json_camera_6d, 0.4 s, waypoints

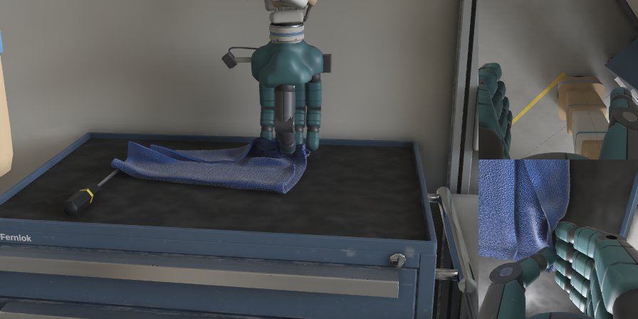R 90 -39 1241, 4 94 34, 18 -34 92, 0, tips 0 -16 180, 43 6 183, 14 6 183, -14 6 183, -43 6 183. L -923 42 925, 3 95 32, 82 -20 53, 156, tips 0 97 180, 43 -93 183, 14 -93 183, -14 -93 183, -43 -93 183. Camera 407, -3 -95 -32
{"right": {"position": [0.090, -0.039, 1.241], "rotation": [-0.983, -0.022, 0.181, 0.178, -0.343, 0.922], "gripper": 0.000, "thumb": [0.000, -0.016, 0.180], "index": [0.043, 0.006, 0.183], "middle": [0.014, 0.006, 0.183], "ring": [-0.014, 0.006, 0.183], "little": [-0.043, 0.006, 0.183]}, "left": {"position": [-0.923, 0.042, 0.925], "rotation": [-0.565, -0.246, 0.788, 0.825, -0.200, 0.529], "gripper": 0.156, "thumb": [0.000, 0.097, 0.180], "index": [0.043, -0.093, 0.183], "middle": [0.014, -0.093, 0.183], "ring": [-0.014, -0.093, 0.183], "little": [-0.043, -0.093, 0.183]}}

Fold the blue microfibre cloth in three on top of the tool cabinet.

{"right": {"position": [0.083, -0.063, 1.219], "rotation": [-0.975, -0.035, 0.220, 0.219, -0.329, 0.919], "gripper": 0.000, "thumb": [0.000, 0.014, 0.165], "index": [0.043, -0.006, 0.178], "middle": [0.014, -0.006, 0.178], "ring": [-0.014, -0.006, 0.178], "little": [-0.043, -0.006, 0.178]}, "left": {"position": [-0.924, 0.042, 0.925], "rotation": [-0.565, -0.248, 0.787, 0.825, -0.201, 0.529], "gripper": 0.156, "thumb": [0.000, 0.097, 0.180], "index": [0.043, -0.093, 0.183], "middle": [0.014, -0.093, 0.183], "ring": [-0.014, -0.093, 0.183], "little": [-0.043, -0.093, 0.183]}}
